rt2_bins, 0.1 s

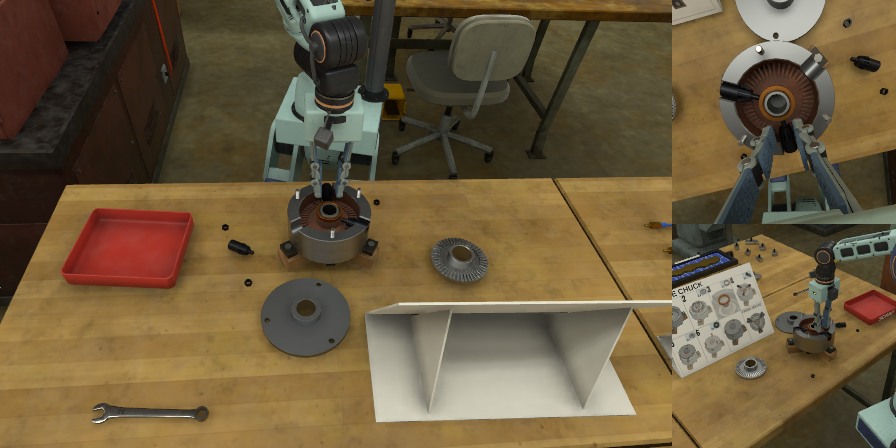R 434 91 1000, 0 0 -100, 23 -97 0, 28. Base. Camera 1079 175 1583, -68 -7 -73, -16 99 6

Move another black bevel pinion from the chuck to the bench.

0 128 128 122 128 128 128 203 128 128 128
